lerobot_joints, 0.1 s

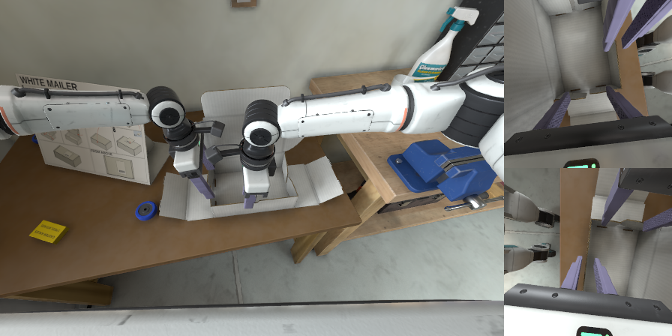R joints 87 17 -102 100 86 -72 -11, 401 3 95, 0 11 -99, 100 8 1, 29. L joints 91 35 -108 98 91 -64 -23, 467 114 88, 2 -15 -99, -100 -8 -1, 89. Torso joints 390. Base. Head -1 53. Camera 143 -2 571, 60 -1 -80, -2 -100 0
{"right_j1.pos": 87.2, "right_j2.pos": 17.0, "right_j3.pos": -101.9, "right_j4.pos": 100.1, "right_j5.pos": 85.9, "right_j6.pos": -71.9, "right_j7.pos": -10.8, "right_grip.pos": 23, "left_j1.pos": 90.7, "left_j2.pos": 34.6, "left_j3.pos": -107.6, "left_j4.pos": 97.8, "left_j5.pos": 91.3, "left_j6.pos": -64.5, "left_j7.pos": -22.9, "left_grip.pos": 69, "t1.pos": 390.1, "forward.pos": 0.0, "left.pos": 0.0, "turn_left.pos": 0.0, "pan.pos": -1.3, "tilt.pos": 52.9}

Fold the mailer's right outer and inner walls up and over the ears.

{"right_j1.pos": 89.9, "right_j2.pos": 20.1, "right_j3.pos": -100.2, "right_j4.pos": 101.1, "right_j5.pos": 88.9, "right_j6.pos": -74.4, "right_j7.pos": -7.8, "right_grip.pos": 23, "left_j1.pos": 89.7, "left_j2.pos": 34.2, "left_j3.pos": -108.5, "left_j4.pos": 97.3, "left_j5.pos": 90.7, "left_j6.pos": -64.0, "left_j7.pos": -22.9, "left_grip.pos": 70, "t1.pos": 389.3, "forward.pos": 0.0, "left.pos": 0.0, "turn_left.pos": 0.0, "pan.pos": -1.3, "tilt.pos": 52.9}
